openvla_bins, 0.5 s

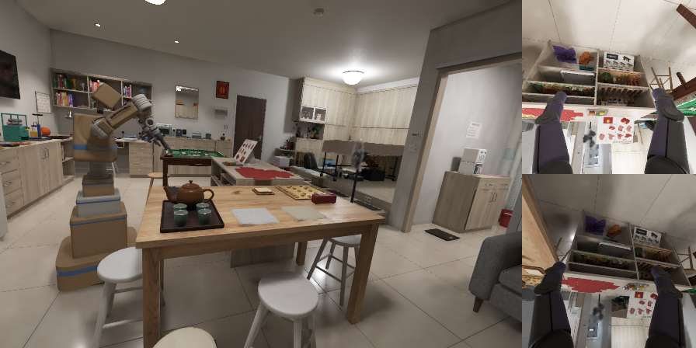R -713 -186 1675, 39 78 49, -58 -21 79, 126, tips 0 -74 146, 0 74 147. L -945 -271 1989, 39 78 49, -58 -21 79, 126, tips 0 75 146, 0 -74 147. Base. Camera 386, 9 -98 -19

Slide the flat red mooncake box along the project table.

132 88 120 128 128 128 255 128 128 128 128 128 128 132 88 120 128 128 128 255 128 128 128 128 128 128 128 128 128
